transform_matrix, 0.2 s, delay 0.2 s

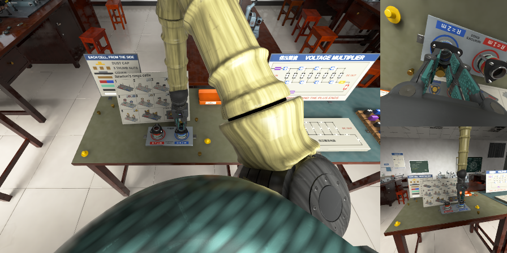R 584 -354 84, -1 0 -100, 61 79 -1, 23. Base. Head -38 54. Camera 108 -45 833, 47 -37 -81, -62 -79 0
matrix: -0.794 0.608 -0.008 0.584 0.608 0.794 -0.004 -0.354 0.004 -0.008 -1.000 0.084; gripper: 0.023
base: 0.000 0.000 0.000
head: -0.663 0.937

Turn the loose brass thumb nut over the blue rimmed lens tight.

matrix: -0.794 0.608 -0.009 0.613 0.608 0.794 0.000 -0.383 0.007 -0.005 -1.000 0.084
base: 0.000 0.000 0.001
